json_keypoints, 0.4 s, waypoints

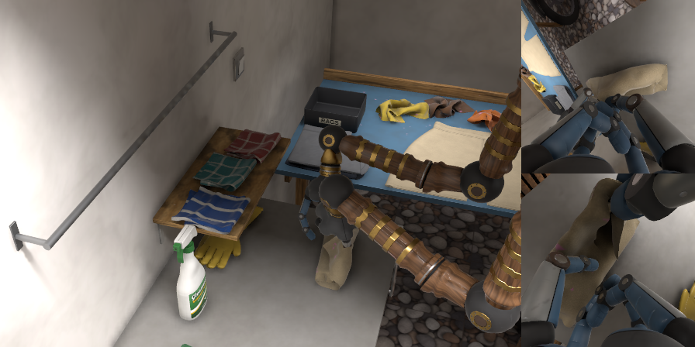R 568 -180 953, -6 44 -90, 100 0 -7, 53, tips 0 -37 175, -25 0 113, 0 35 179, 16 0 150. L 500 -111 1045, 0 -51 -86, -42 78 -46, 0, tips 0 6 175, -25 0 113, 0 -13 179, 16 0 150. Base. Camera 279 1205 2206, 27 -76 -59, -95 -32 -1
{"right": {"points": [575.4, -232.7, 1060.8, 531.7, -179.9, 955.9, 604.1, -180.0, 950.7], "thumb": [0.0, -37.2, 175.4], "index": [-24.9, 0.0, 112.6], "middle": [0.0, 35.0, 178.6], "ring": [15.9, -0.4, 150.2]}, "left": {"points": [500.8, -50.3, 1148.3, 496.1, -103.6, 1040.5, 504.4, -119.3, 1049.7], "thumb": [0.0, 5.6, 175.4], "index": [-25.4, 0.0, 112.8], "middle": [0.2, -12.5, 179.4], "ring": [15.5, 0.3, 149.5]}, "base": [0.0, 0.0, 0.000]}

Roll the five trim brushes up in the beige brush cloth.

{"right": {"points": [575.1, -232.8, 1059.1, 531.2, -180.0, 954.2, 603.7, -180.1, 949.0], "thumb": [0.0, -37.1, 175.4], "index": [-25.9, 0.0, 113.9], "middle": [0.0, 35.1, 178.5], "ring": [18.7, -0.4, 147.3]}, "left": {"points": [500.7, -50.4, 1148.3, 496.0, -103.8, 1040.5, 504.3, -119.4, 1049.7], "thumb": [0.0, 2.3, 173.8], "index": [-26.1, 0.0, 113.4], "middle": [0.2, -3.8, 174.3], "ring": [18.1, 0.3, 146.9]}}
